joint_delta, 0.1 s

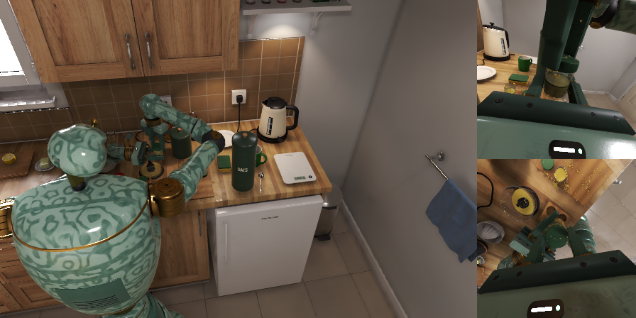R joints 90 40 -69 100 143 -138 -26, 467 -203 272, 1 1 -100, -67 -74 -1, 43. L joints 58 -3 -60 60 -65 59 80, 461 -215 226, -19 -98 1, -98 19 1, 41. Torso joints 423. Base. Camera -711 -297 1215, 73 -16 -67, -20 -98 2

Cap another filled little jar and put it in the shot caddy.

R549513431500480578713490 L496503501511498482512489 B500500500
